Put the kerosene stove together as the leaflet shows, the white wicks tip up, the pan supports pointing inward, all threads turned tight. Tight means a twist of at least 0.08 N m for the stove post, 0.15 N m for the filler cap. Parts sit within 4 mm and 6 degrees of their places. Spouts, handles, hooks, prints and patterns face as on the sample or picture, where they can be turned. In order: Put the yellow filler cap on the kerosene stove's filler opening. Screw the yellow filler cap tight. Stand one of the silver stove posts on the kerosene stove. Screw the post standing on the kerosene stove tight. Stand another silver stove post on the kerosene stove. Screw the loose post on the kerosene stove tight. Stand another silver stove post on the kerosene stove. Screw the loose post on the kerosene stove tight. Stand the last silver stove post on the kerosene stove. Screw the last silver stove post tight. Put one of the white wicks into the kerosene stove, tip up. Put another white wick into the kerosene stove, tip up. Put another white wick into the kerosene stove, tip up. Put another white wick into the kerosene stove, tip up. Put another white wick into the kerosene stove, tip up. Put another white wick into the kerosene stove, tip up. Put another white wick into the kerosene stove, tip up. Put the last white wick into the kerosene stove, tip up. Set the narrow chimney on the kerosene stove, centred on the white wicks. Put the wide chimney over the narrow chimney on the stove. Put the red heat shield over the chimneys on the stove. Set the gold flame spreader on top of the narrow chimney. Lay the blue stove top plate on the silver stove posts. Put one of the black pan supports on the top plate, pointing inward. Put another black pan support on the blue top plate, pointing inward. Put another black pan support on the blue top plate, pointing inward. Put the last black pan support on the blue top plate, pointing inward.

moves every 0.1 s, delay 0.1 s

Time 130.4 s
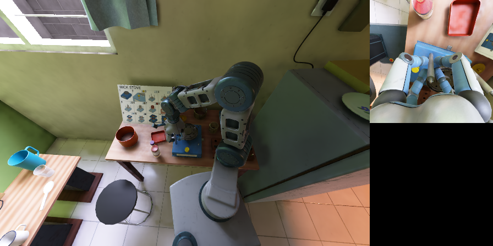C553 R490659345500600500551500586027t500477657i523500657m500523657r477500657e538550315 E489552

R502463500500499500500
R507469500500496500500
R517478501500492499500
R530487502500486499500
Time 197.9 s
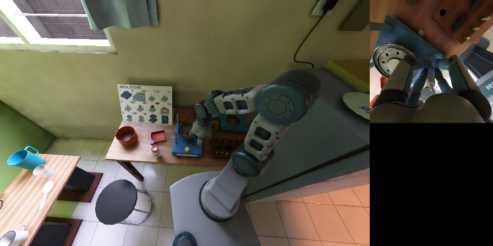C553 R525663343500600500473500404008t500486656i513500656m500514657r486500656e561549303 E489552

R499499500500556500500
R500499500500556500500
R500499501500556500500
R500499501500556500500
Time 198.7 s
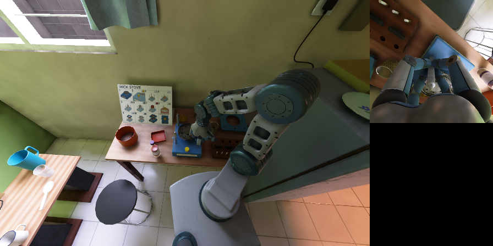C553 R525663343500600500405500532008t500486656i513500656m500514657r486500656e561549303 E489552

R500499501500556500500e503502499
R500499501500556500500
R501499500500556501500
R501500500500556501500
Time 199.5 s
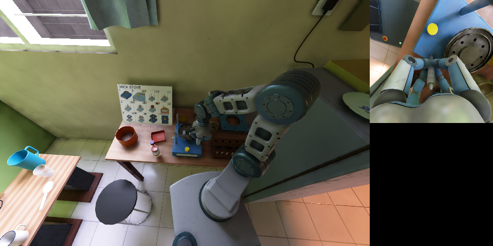C553 R525663343500600500537500593008t500486656i513500656m500514657r486500656e561549303 E489552

R500500500500556500500
R500500500500556501500
R501499500500555501500
R500499500500555500500
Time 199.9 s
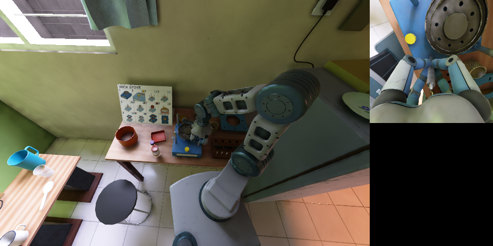C553 R525663343500600500593500537008t500486656i513500656m500514657r486500656e561549303 E489552

R500500499500556500500
R500500499500556500500
R500499500500552500500
R500499500500533500500
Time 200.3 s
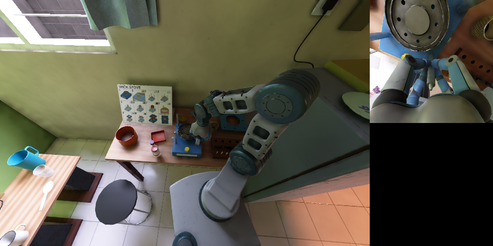C553 R525663343500600500591500459008t500486656i513500656m500514657r486500656e560549303 E489552

hold
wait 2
R500499500500500500500
Rt500516490i475500483m500474482r526500483
R500499500500498500500t500506497i491500495m500490495r509500495
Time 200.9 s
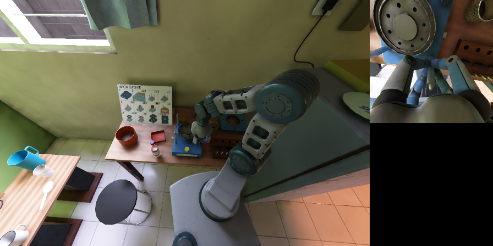C553 R525663343500600500581500441008t500486656i513500656m500514657r486500656e560548303 E489552

R500499500500493500500t500499500i501500500m500501500r499500500
R500499500500475500500t500497500i503500500m500503500r497500500
R500500500500455500500t500495500i505500500m500505500r495500500e504503499
R500500499500445500500t500493500i507500500m500507500r494500500
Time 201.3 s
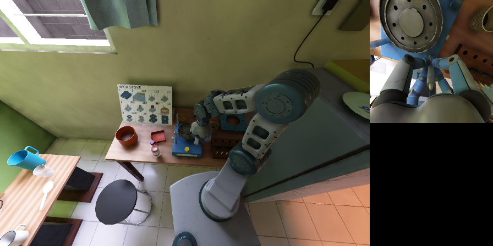C553 R525663343500600500593500464014t500484656i516500656m500516657r483500657e560548303 E489552

R500500499500444500500t500494501i506500501m500507500
R499500501500444500500m500504500r497500501
R500500500500444500500i502500501
R501500499500444500500
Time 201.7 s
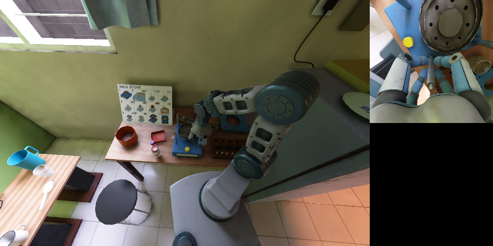C553 R525663343500600500590500543027t500477657i522500657m500523657r478500657e561549303 E489552

R500500500500444500500
R500500500500444500500i501500500
R500500500500448500500
R500500500500467500500
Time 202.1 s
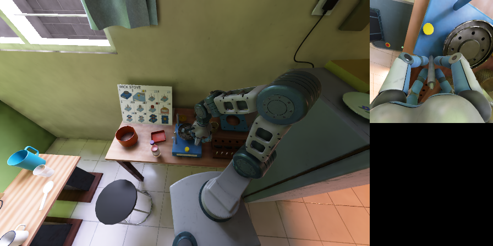C553 R525663343500600500531500595027t500477657i522500657m500523657r477500658e561549303 E489552

R500500500500487500500
R500500500
hold
hold
R500499500500503500500t500511500i489500500m500489500r510500500
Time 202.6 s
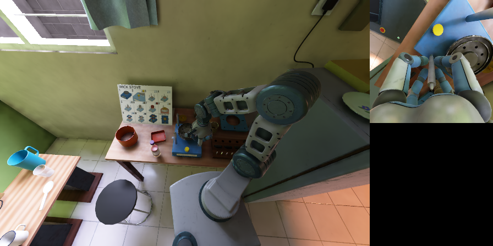C553 R525663343500600500511500599027t500477657i523500657m500523657r477500658e561549303 E489552

R500499500500506500500t500505498i492500497m500492497r509500496
R500500500500510500500t500503500i497500500m500497500r504500500
R500500500500513500500t500504500i496500500m500496500r504500500
R500500500500511500500t500507498i490500496m500490496r510500496
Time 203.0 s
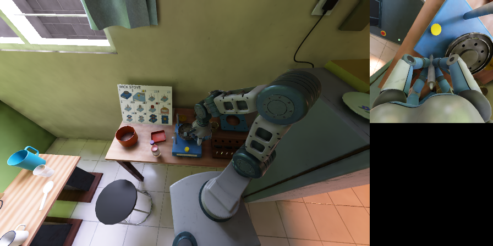C553 R525663343500600500519500598014t500483656i516500656m500516656r484500656e561549303 E489552

R500500500500508500500t500516491i476500486m500477486r524500485
R500500500500515500500t500516489i474500483m500475483r526500482
R500500500500525500500t500514491i477500485m500477485r524500485
R500499500500531500500t500515491i476500484m500476485r525500484
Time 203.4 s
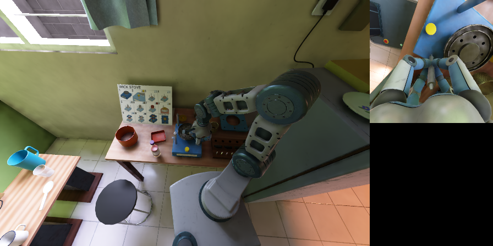C553 R525663343500600500536500593009t500486656i514500656m500514656r486500656e561549303 E489552

R500499500500532500500t500517490i472500481m500473482r528500481
R500499500500532500500t500519488i469500478m500470479r531500478
R500499500500532500500
R500499500500532500500t500517490i472500481m500473482r528500481
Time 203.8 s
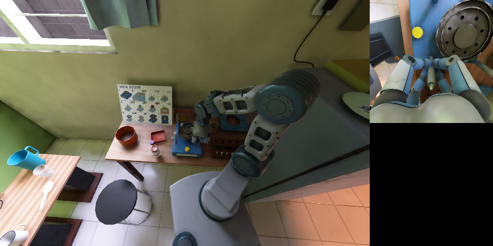C553 R525663343500600500574500567009t500486655i514500656m500514656r486500656e561549303 E489552

R500499500500533500500t500513492i478500485m500478486r523500485
R500499500500533500500t500514492i476500484m500476485r524500484
R500500500500494500500t500516491i474500482m500475483r526500482
R500500500500481500500i474500483
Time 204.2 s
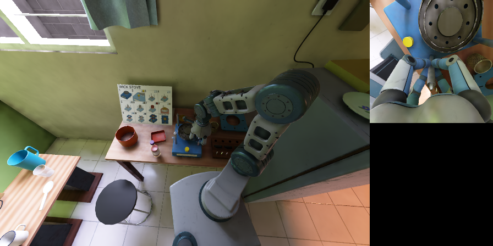C553 R525663343500600500596500527009t500486655i514500656m500514656r486500656e560549304 E489552

hold
hold
hold
R500500500500506500500t500518489i471500479m500472480r529500479
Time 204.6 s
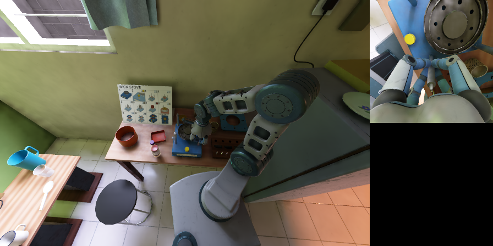C553 R525663343500600500590500543009t500486655i514500656m500514656r486500656e560549304 E489552

R500500500500510500500t500520487i468500476m500469477r532500476
R500500500500509500500
R500500500500507500500
hold
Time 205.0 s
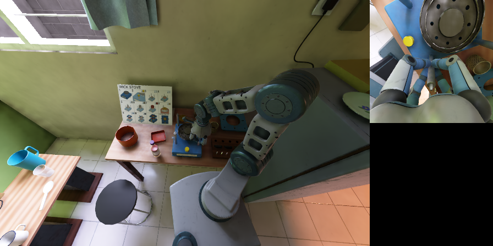C553 R525663343501600500594500535008t500486655i514500656m500514655r486500656e560549304 E489552

hold
R500499500t500515491i475500483m500476484r525500483
Rt500505497i491500495m500491495r509500495
R500498500t500499500i501500500m500501500r499500500
R500495500t500497500i503500500m500503500r497500500
R500487500t500496500i504500500m500504500r496500500
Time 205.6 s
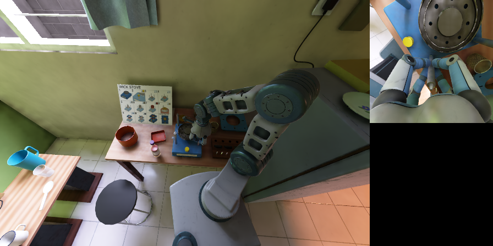C553 R525663343501600500595499533012t500484656i516500656m500515656r484500657e560549303 E489552

R500477500
R500467500t500499500
R501461499t500498501i503500501m500503501r497500501
R504466498500499500500t500497501i503500501m500504501r497500501
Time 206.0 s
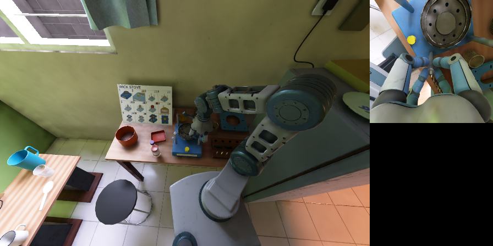C553 R525652343500600500595500532018t500481656i519500656m500518656r481500656e565548298 E489552

R508477496500497500500t500497501i504500501r496500501
R517493492499494500500m500503501
R525507487499491500500t500498501
R534521483500489500500
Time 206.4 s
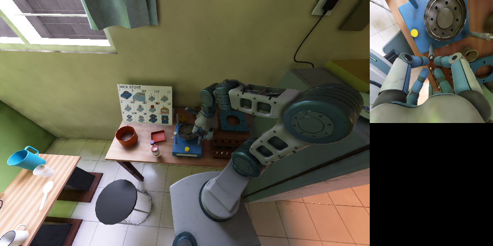C553 R530644341500600500593500538025t500478657i522500657m500522657r478500657e572548291 E489552

R538530481500487500500
R538536481500486500500
R534539483500486500500
R526540487500487499500e492501505
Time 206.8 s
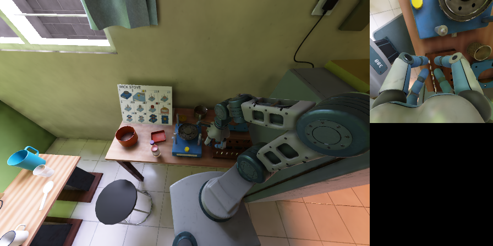C553 R546657333499600500584500555026t500477657i523500657m500522657r477500658e576549284 E489552

R518537491500489500500e489506510
R509528494500493500500e490508510
R503518499500496500500e494505508
R501509500
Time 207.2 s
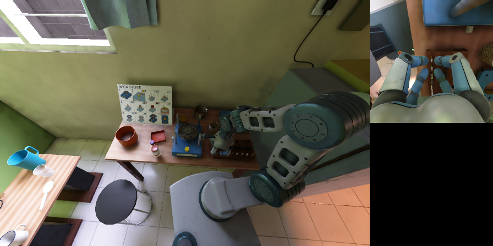C553 R552671330500600500575500566026t500477658i523500657m500522657r477500658e572550288 E489552

hold
hold
hold
R500505500t500505500i496500500m500496500r505500500
R500510500
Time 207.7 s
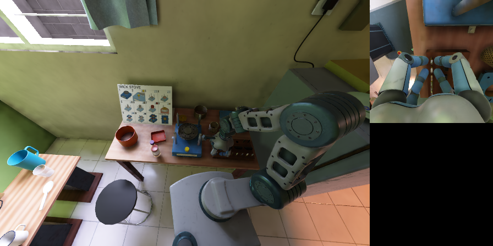C553 R552673330500600500575500566026t500477658i523500657m500522657r477500658e572551289 E489552

R500511500t500505500i496500500m500495500r505500500e495505505
R500509500501499500500t500505500i495500500m500495500r505500500
R500505500t500505500i495500500m500495500r505500500
Rt500505500m500495500r505500500
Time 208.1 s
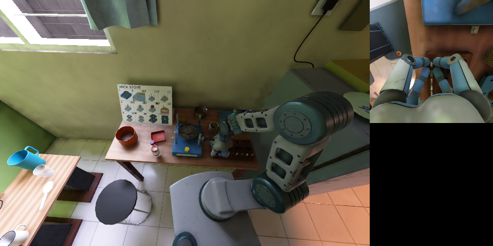C553 R552677330500600500575500567016t500483658i518500657m500518657r482500658e570553292 E489552

Rt500505500i495500500m500495500r505500500
Rt500505500i495500500m500495500r505500500
Rt500506500i495500500m500495500r506500500
Rt500506500i495500500m500495500r506500500
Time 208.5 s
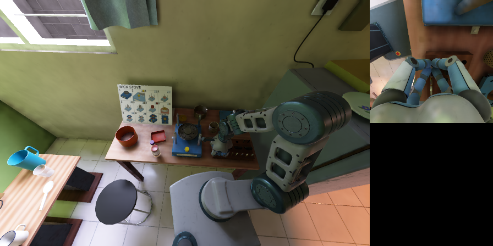C553 R552677330500600500574500567005t500488658i513500658m500512658r487500658e570553292 E489552

R500499500t500501499i494500499m500499499r502500499
R500497500t500505497i495500497m500493496r506500496
R500492500t500511494i487500492m500484491r515500491
R500485500t500515491i481500487m500478487r522500486
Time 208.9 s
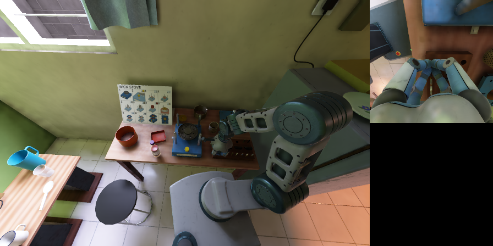C553 R552677330500600500574500567003t500490658i511500658m500512658r489500659e570553292 E489552

R499475501t500512494i484500491m500482490r518500490
R497468505500499500500t500511493i485500491
R492466514499498500500t500512493i484500490m500481489r518500489
R486469525499498500500t500513492i482500489m500479487r520500488
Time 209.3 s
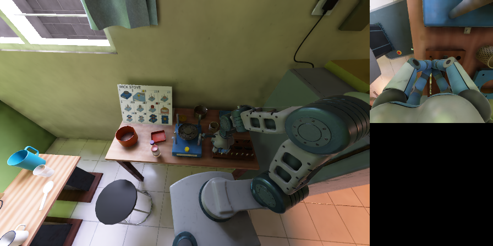C553 R552667331500600501574499567000t500492658i510500657m500511658r491500658e573550285 E489552

R480475535500497500500t500515492i480500488m500477486r522500486
R476481540500497500500t500515491i479500487m500476485r523500485
R472485542500497500500
R468487540500497500500
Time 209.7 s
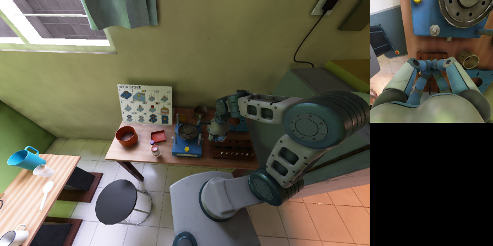C553 R544656344499600500571500570000t500492657i510500657m500511658r491500658e571550290 E489552

R463487535500497500500
R459487530500497500500
R455487523500497500500
R452488517501497500500
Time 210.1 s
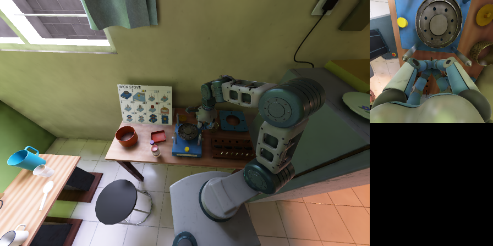C553 R529650359500600500568501573000t500492657i510500657m500511658r491500658e563553304 E489552

R451490512501497500500
R452492509500497500500
R460499507500498500500
R470506505501498500500e481510511
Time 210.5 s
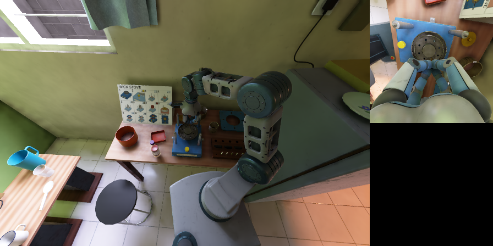C553 R509646364500600500565500576000t500492657i510500657m500511658r491500658e553555313 E489552

R483511503
R492512501
R497509501500499501500
R499505500
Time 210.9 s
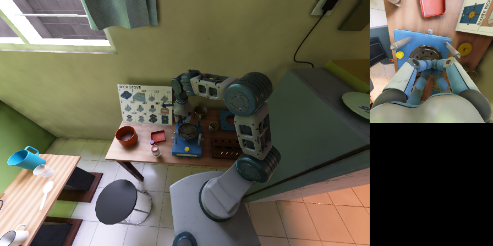C553 R500649366500600500564500577000t500492657i510500657m500511658r491500658e546558317 E489552

R501502500
hold
R500501500
hold
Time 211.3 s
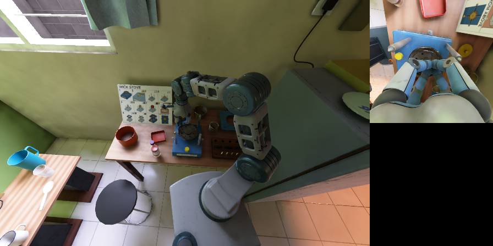C553 R499651366500600500563500578000t500492657i510500657m500511658r491500658e546559318 E489552

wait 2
R501504499
R501509499i479501486m499476484r523501485
R501512499i479501486m499476484r523501485
R501512500i479501486m499476484r523501485
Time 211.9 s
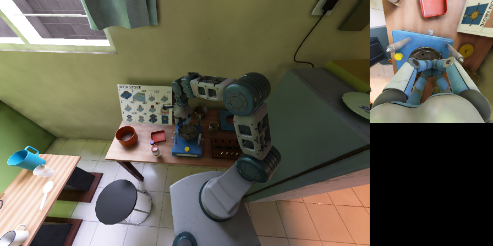C553 R500653366500600500563500578000t500492657i510500657m500511658r491500658e546559318 E489552

R500512500i479501487m499476485r523501486
R500512500t500512493i482501489m499479487r520501488
R500512500t500510495i486502492m499482490r517501491
R500514500t500511494i485502491m499481489r518502489
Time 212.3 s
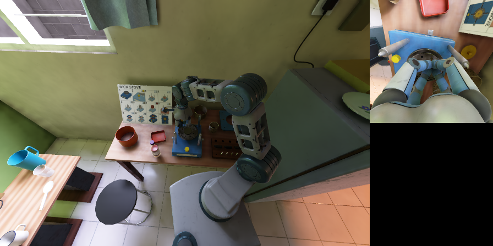C553 R500658366500600500563500578000t500492657i510500657m500511658r491500658e545560319 E489552

R500515500t500513493i482502489m499478487r520502488
R500514501t500514492i480502488m499476485r522502486
R500513500t500515491i479502487m499475484r523502485
R500513500i479502487m499475484r523502485
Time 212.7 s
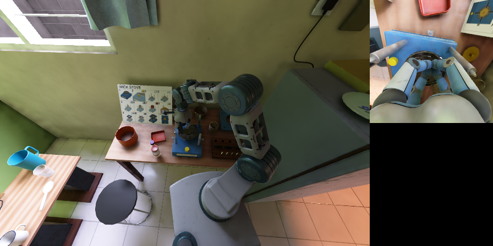C553 R500663366500600500563500578000t500492658i510500657m500511658r491500658e543562321 E489552

R500509500i479502487m499476484r523502485
Ri479502486m499476484r523502485
Ri479502487m499476484r523502485
Ri479502487m499476484r523502485
Ri479502487m499476484r523502485
Rt500507496i489501494m499487493r512501493
R500502500t500501500i500500499m500500501r500500499
R500501500t500498500i502500500m500502500r498500500
R500499500t500496500i505500500m500504500r496500500
R500493500t500489499i511500500m500510498r489500500
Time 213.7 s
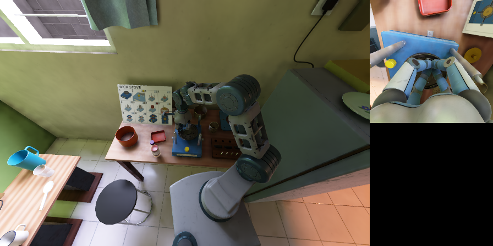C553 R499666366500600500563500578003t500490658i510500657m500512659r490500657e543563322 E489552

R501484500t500487499i513500501m500511499r487500500
R505475500t500492500i508500501m500506500r490500500
R513471498500501500500i502500500r497500500
R525475496t500501500i499500500m500499500
